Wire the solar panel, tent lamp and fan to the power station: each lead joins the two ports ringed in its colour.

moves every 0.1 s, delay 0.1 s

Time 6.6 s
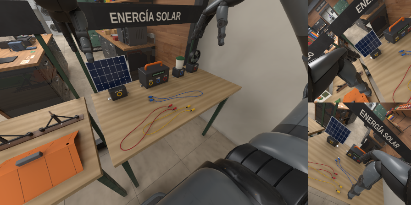C542 R549521365500600500448500586096t517487622i529606624m506607625r482607621e606536298 L451524333500600500551500414096t517513622i529394623m506393625r482393621e404511254 E470542

hold
R500497500 L500497500
R500490500e500491500 L500490500e500491500
R500482500e500482500 L500482499e500482500
R500477499e500478500 L500477499e500478500
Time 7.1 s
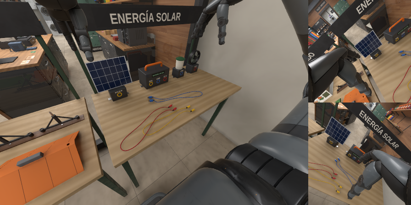C542 R549521365500600500448500586096t517487622i529606624m506607625r482607621e606537298 L451523333500600500551500414096t517513622i529394623m506393625r482393621e405512253 E470542

R500475499e499477501 L500475499e501477500
R500476499e499477500 L500476500e501477500
R500482500e501481499 L500482500e499480500
R500491500e502488499 L500491500e497487500
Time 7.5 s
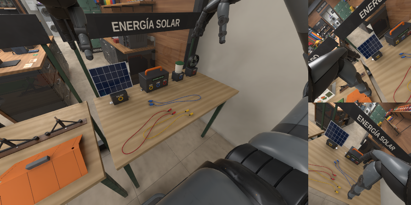C542 R549520365500600500448500586096t517487622i529606624m506607625r482607621e606536298 L451522333500600500551500414096t517513622i529394623m506393625r482393621e405511254 E470542

hold
L499500500
hold
hold
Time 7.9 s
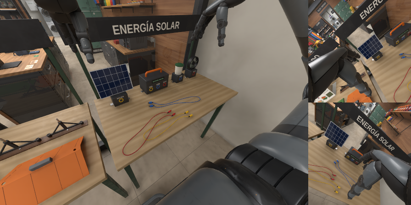C542 R549522365500600500448500586096t517487622i529606623m506607625r482607621e607536298 L451524333500600500551500414096t517513622i529394623m506393625r482393621e404511254 E470542

hold
R500499500 Lm500502500
Lm500519499r501511502
Lm500544486r504542495
Li500501500m500556464r505564468
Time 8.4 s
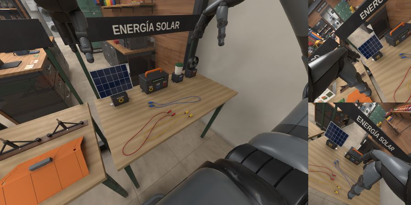C542 R549521365500600500448500586096t517487622i529606624m506607625r482607621e606536298 L451524333500600500551500414096t517513622i529394623m506404624r483399622e404511254 E470542

Lm500544457r504554450
Lm500521467r501527455
hold
Lm500502493r500501492
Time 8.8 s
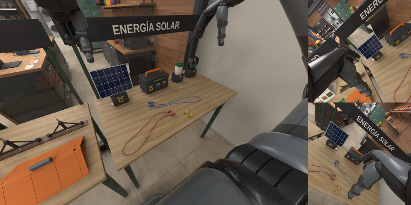C542 R549521365500600500448500586096t517487622i529606624m506607625r482607621e606536298 L451524333500600500551500414071t517513622i529395624m506456581r487461574e404511254 E470542

Lm500500495r500500495
Rm500498500 Lr500499496
Rm500481499r501490501
Rm500456486r504458495
